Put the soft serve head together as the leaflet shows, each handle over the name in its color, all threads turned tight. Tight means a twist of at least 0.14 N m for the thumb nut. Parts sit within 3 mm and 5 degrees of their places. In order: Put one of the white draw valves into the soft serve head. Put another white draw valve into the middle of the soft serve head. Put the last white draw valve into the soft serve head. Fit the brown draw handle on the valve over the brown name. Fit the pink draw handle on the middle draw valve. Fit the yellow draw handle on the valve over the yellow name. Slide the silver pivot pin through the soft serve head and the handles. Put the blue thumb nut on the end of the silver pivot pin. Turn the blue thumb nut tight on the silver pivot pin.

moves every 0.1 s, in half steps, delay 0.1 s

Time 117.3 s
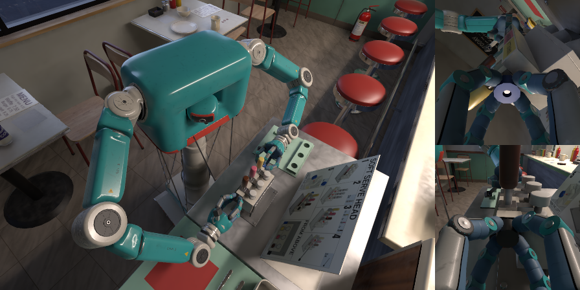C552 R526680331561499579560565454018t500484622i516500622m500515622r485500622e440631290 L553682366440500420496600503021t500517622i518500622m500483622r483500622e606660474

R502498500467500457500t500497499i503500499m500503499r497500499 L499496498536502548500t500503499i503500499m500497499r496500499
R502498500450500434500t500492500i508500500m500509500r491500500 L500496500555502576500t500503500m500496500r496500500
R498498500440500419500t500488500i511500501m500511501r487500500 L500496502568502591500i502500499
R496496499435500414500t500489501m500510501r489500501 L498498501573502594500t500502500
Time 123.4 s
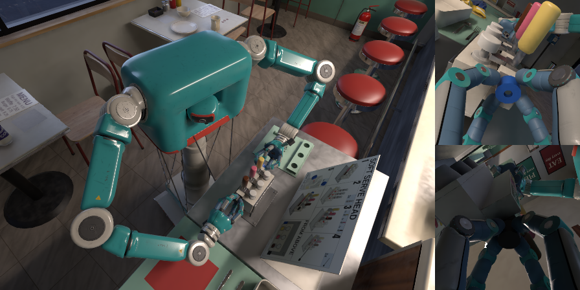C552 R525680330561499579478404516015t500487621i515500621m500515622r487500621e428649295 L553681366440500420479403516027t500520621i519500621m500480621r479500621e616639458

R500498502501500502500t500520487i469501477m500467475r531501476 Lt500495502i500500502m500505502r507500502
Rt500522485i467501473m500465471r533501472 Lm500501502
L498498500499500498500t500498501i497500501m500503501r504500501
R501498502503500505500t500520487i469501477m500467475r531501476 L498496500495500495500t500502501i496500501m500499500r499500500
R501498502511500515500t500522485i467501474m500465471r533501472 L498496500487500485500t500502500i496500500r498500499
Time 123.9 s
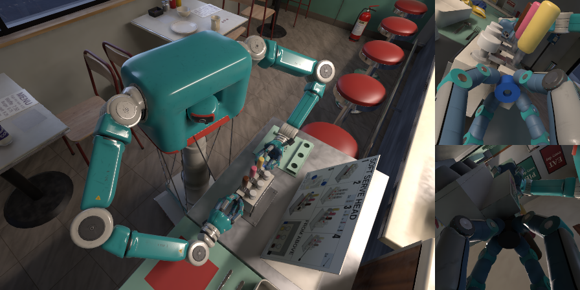C552 R525680330561499579479403515015t500487621i515500621m500515622r487500621e428649295 L553681366440500420478404517024t500518623i519500623m500481624r481500624e616639458

R500498502524500529500i467501473 L500498500475500467500t500494497i493500496m500509496r511500495
R500498502540500553500i467501473r533501472 L500498500455500439500t500483491i480500487m500524487r527500485
R500498500557500576500t500520487i469501477m500467475r531501476 L500498500436500416500t500475485i469500477m500534476r537500475
R500498500564500584500t500514491i476501484m500473482r525501483 L500496500428498408500t500481489i474500482m500528482r531500480
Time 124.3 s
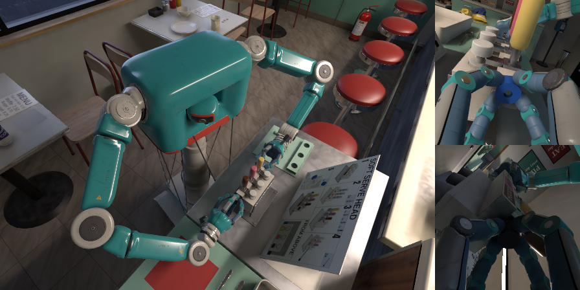C552 R526680330561499579509401492015t500487621i515500621m500515622r487500621e430645294 L553681366439500420449423539018t500516622i515500622m500484622r483500623e615643461

R500498500567500587500i476501484r525501483 L500498500427498406500t500483490i477500485m500525484r528500483
R500498498567500587500t500517489i472501480m500470478r528501479 L502498500425498403500t500481488i475500482m500527482r530500480
R500498498567500587500t500517490i473501482m500471480r527501481e525464490 L502498500425498403500t500482490i476500485m500526484r528500482
R500498498565500586500t500518489i472501481m500470479r528501480 L502498500427498404500t500481489i475500484m500527483r529500481
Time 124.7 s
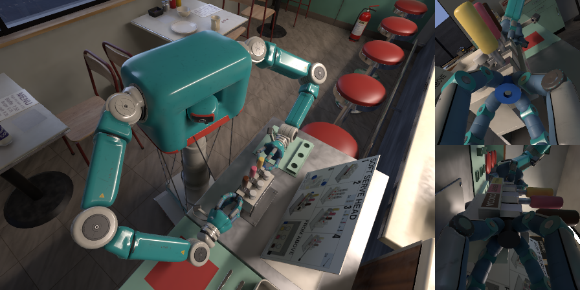C552 R525680331561499579563440451015t500486621i515500621m500515622r487500621e434638291 L553681366439499420420501561018t500515622i515500621m500484622r484500622e612650467

R500498498565500586500t500520487i469501477m500467475r531501476 L502498499427498404500t500479487i473500481m500529480r532500478
R501498496567500587500t500523484i466501473m500465471r533501472 L502496499427498404500t500477485i470500478m500531477r534500475
R501498496567500587500i466501473r533501472 L502496499427498404500
R501498496565500586500r533501472 L502496499427498404500t500478486i471500479m500531478r533500476
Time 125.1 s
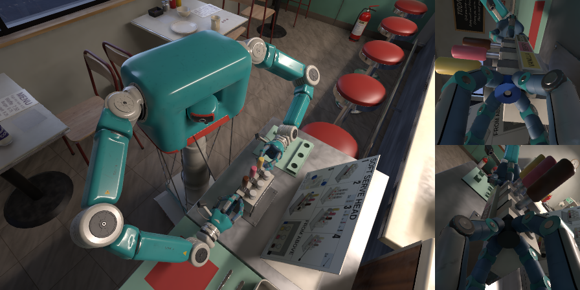C552 R525680331561499579579516440015t500486621i515500621m500515622r487500621e439632290 L552681366440500420450578538017t500515622i515500621m500484622r484500622e609656471

R501498496560500581500i467501473r533501472 L504496499431500411500
R501498496539500551500 L504496499456500444500
R501498496516502520500 L504496499482500479500
Lm501530478r532500477
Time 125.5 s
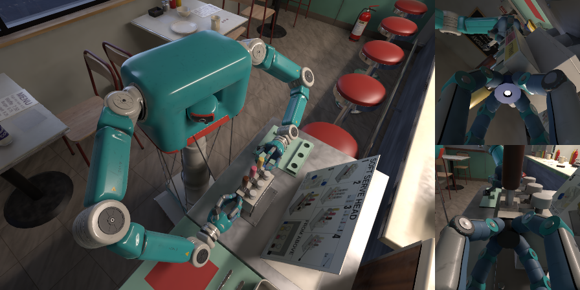C552 R525680331561499579559568456015t500487621i515500621m500515622r487500621e442629290 L552682366439500420499600501017t500515622i515500622m500484622r484500622e606660473

hold
Lt500483490i477500486m501524485r526500484
R501500496499500498500 Lt500494497i492500496m500509496r510500496
R501500496495500495500 L504494499503500505500t500501500i501500500m500499500r499500500
R501498496487500485500 L502494499514500518500t500502500i502500500m500498500r498500500
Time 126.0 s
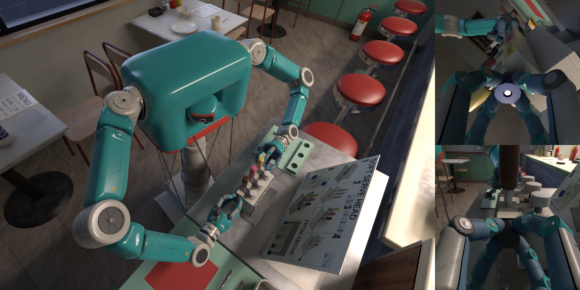C552 R525680331561499579559568456015t500487621i515500621m500515622r487500621e442629290 L553682366439500421499600501019t500516622i516500622m500484622r484500623e606660473

R501498496475500469500 L502496499526500537500t500503500i502500500m500497500r497500500
R501498496456500444500 L500496500546500563500t500503500i503500500m500496500r496500500
R501498496441500422500 L500496500565502586500t500506500i505500500m500494500r494500500
R503498497433500413500 L498498500572502594500t500507500i506500500r494500500
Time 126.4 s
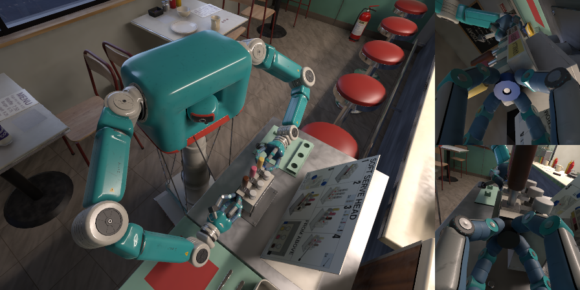C552 R525680331561499580574537444015t500487621i515500621m500515622r487500621e439632290 L553681366440500420466591525027t500521623i520500623m500480622r480500623e609656471

R502498499431502411500e478528505 L498498500573502596500i504500500
R502498499431502411500 L500498502573502596500t500502500m500497500
R502498499431500411500 L500498502573502596500m500498501r498500501
R500498498431500411500 L500498500573500594500
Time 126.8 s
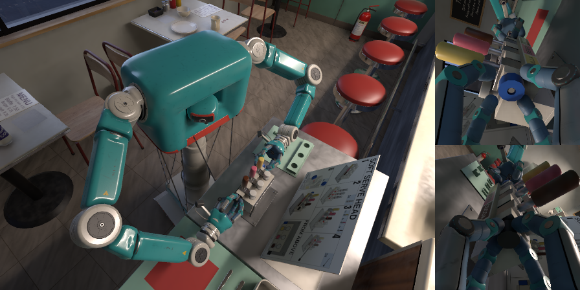C552 R525680331561499579572459444015t500487621i515500621m500515622r487500621e434638291 L553681366439500420423523559037t500526623i525500623m500476622r476500623e613649467

R500498498431500411500 L498498500573502594500
R500498500431500411500 L498498501573502596500
R500498500433500411500 L498498500573500596500
R500498500433500411500 L498498500572500594500
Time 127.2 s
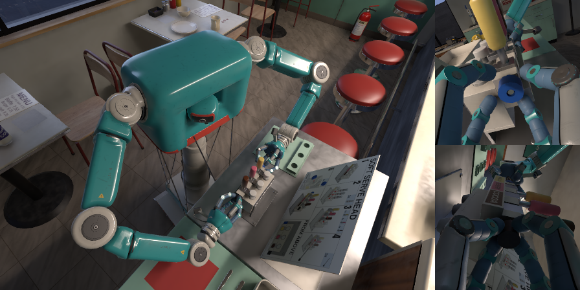C552 R526680330561499579526405480015t500487621i515500621m500515622r487500621e430645294 L553681366439500420437439548038t500526623i525500623m500474623r475500623e615642461

R500498500438500419500 L498498501567502589500
R500498500459502449500 L498498500544502556500
R500498502484502480500 L500498500518500521500
hold
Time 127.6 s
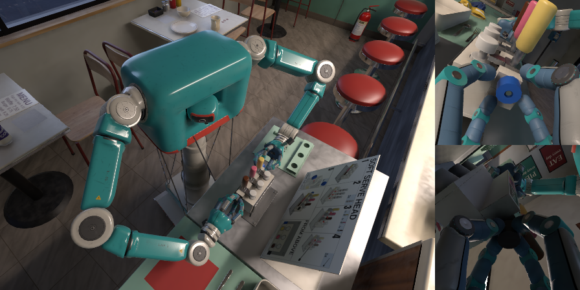C552 R526680330561499579479404516015t500487621i515500621m500515622r487500621e428650296 L553681366439500420479404516038t500526623i525500623m500475623r475500624e617638457

hold
Rt500517490i473500482m500470479r528500479 L498498500498500500500t500497501i497500501m500505500r505500500
R500498500501500502500t500514492i476500485m500474482r525500483 Lt500489501i490500501m500511500r506500500
Rt500516490i474500483m500472480r527500480 L498496501499500498500i490500500m500506499r506500499
